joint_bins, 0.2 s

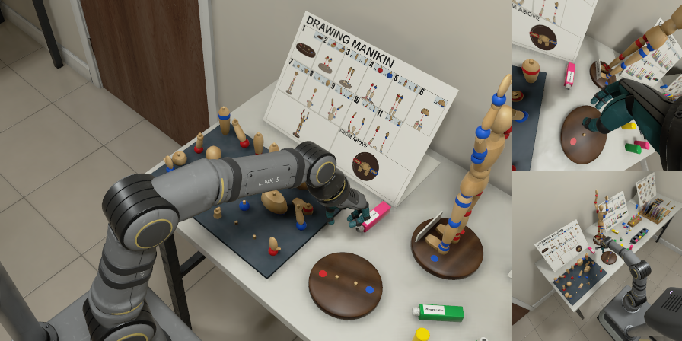R joints 20 10 6 101 -15 43 33, 502 -120 942, -10 12 -99, 79 -60 -16, 28, tips 13 20 104, 19 60 105, 5 60 105. Torso joints 451. Base. Camera -96 -493 1885, 46 47 -76, 71 -70 -1

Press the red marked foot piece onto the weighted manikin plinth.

106 147 126 113 109 145 183 106 128 128 128 128 128 128 128 128 128 128 128 128 128
